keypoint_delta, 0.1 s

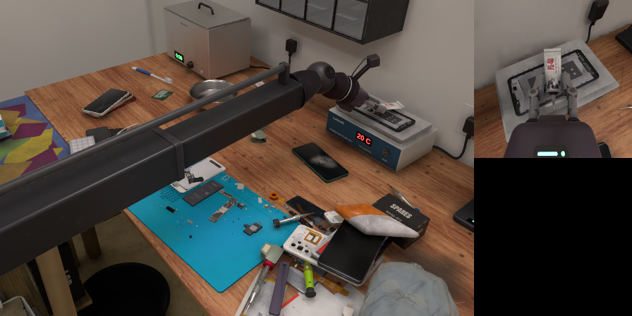R 359 543 965, 85 49 22, 24 1 -97, 26. Camera 661, 0 59 81, 100 -1 0

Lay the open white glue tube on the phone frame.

R501504501498507493495506504
